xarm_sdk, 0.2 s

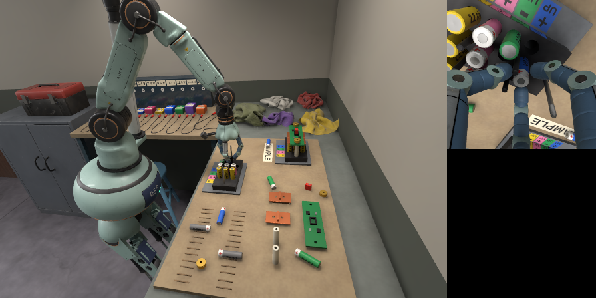R 376 101 934, 1 -3 -100, 5 100 -3, 24, tips 0 -20 146, 17 10 146, -17 9 146. Base. Camera 570 -714 1455, -22 84 -50, 97 20 -9
arm.set_servo_cartesian([376.3, 100.7, 934.5, -178.5, 0.7, 176.9])
arm.set_gripper_position(141)
arm.move_thumb(0.0, -19.8, 145.6)
arm.move_index(17.5, 9.9, 146.1)
arm.move_middle(-17.2, 9.5, 145.8)
base.move(0.0, 0.0, 0.0)

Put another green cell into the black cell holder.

arm.set_servo_cartesian([376.3, 100.7, 940.5, -178.5, 0.7, 176.9])
arm.set_gripper_position(162)
arm.move_thumb(0.0, -21.4, 146.7)
arm.move_index(18.6, 10.8, 146.1)
arm.move_middle(-18.3, 10.9, 146.8)
